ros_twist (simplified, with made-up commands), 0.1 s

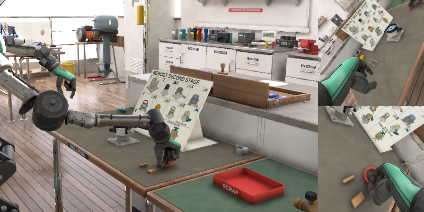R 643 -270 2, -2 -2 -100, 70 72 -2, 0, tips 18 37 106, 19 54 107, 6 44 65, -10 41 58, -22 41 52. L 401 344 152, 1 1 -100, -97 26 0, 11, tips 15 -28 124, 15 -66 125, 7 -43 74, -10 -40 66, -21 -39 60. Base. Camera 155 -1544 545, 34 91 -23, 94 -34 1

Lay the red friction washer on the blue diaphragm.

right_twist: {linear: {x: -0.029, y: 0.133, z: 0.109}, angular: {x: -0.08, y: 0.04, z: 0.00}}
right_gripper: {position: 0.000}
right_thumb: {thumb_x: 0.000, thumb_y: 0.000, thumb_z: 0.000}
right_index: {index_x: 0.000, index_y: 0.000, index_z: 0.000}
right_middle: {middle_x: 0.000, middle_y: 0.000, middle_z: 0.000}
right_ring: {ring_x: 0.000, ring_y: 0.000, ring_z: 0.000}
right_little: {little_x: 0.000, little_y: 0.000, little_z: 0.000}
left_twist: {linear: {x: 0.000, y: 0.000, z: 0.000}, angular: {x: 0.00, y: 0.00, z: 0.00}}
left_gripper: {position: 0.012}
left_thumb: {thumb_x: 0.000, thumb_y: 0.000, thumb_z: 0.000}
left_index: {index_x: 0.000, index_y: 0.000, index_z: 0.000}
left_middle: {middle_x: 0.000, middle_y: 0.000, middle_z: 0.000}
left_ring: {ring_x: 0.000, ring_y: 0.000, ring_z: 0.000}
left_little: {little_x: 0.000, little_y: 0.000, little_z: 0.000}
cmd_vel: {linear: {x: 0.000, y: 0.000}, angular: {z: 0.00}}
